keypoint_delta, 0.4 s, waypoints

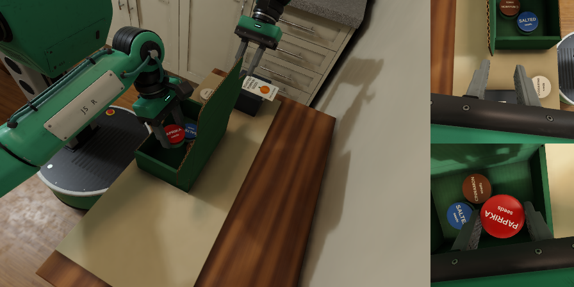R -43 455 361, 30 94 -15, -44 0 -90, 56. L 126 387 551, -28 80 -53, -82 9 57, 34. Base. Camera 578, 10 80 60, 99 -13 0

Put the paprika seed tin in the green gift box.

R500500501498501495502501503 L507498492490479475498489488 B500500500
